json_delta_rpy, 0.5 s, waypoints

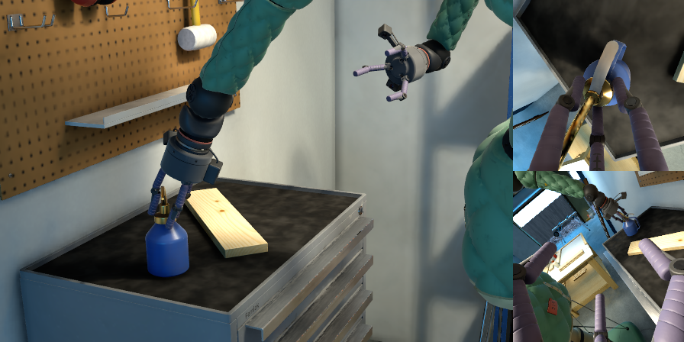R 445 -246 1267, 28 96 -7, 96 -28 -1, 102. L 684 245 1075, 41 4 -91, -16 -98 -12, 40. Camera -49 1282 1514, 45 -85 -28, -89 -45 -3

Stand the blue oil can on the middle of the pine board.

{"right": {"position": {"x": -1.1, "y": 0.1, "z": 0.5}, "rotation": {"roll": 0.0, "pitch": -0.1, "yaw": 0.0}}, "left": {"position": {"x": 13.4, "y": -79.9, "z": 52.0}, "rotation": {"roll": -0.1, "pitch": -0.3, "yaw": -5.2}, "grip": 0.31}}
